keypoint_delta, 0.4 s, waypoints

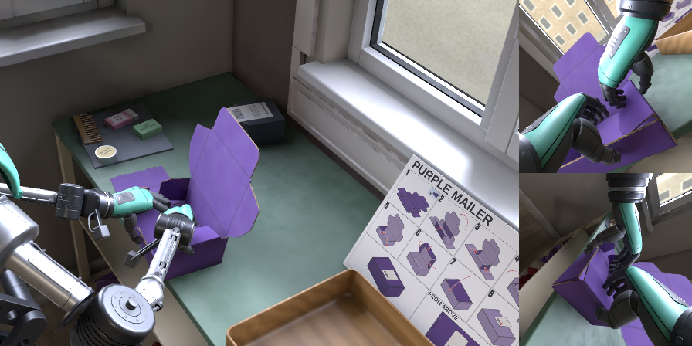R -114 1060 1074, 34 90 28, -48 -8 87, 34, tips 14 26 124, 19 79 126, 4 71 125, -12 69 121, -27 71 109. L -184 1063 1127, 36 91 20, -78 41 -47, 63, tips 12 1 124, 21 -77 126, 4 -76 125, -12 -76 122, -27 -78 110. Base. Camera 1141, 3 62 78, 100 -5 0

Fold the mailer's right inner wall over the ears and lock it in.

R498504500493499510508503483t503516496i501484498m500499500r500501500l500500500 L477467510531484520469516482t504465498i500515497m500506498r500504500l500503500 B500500500
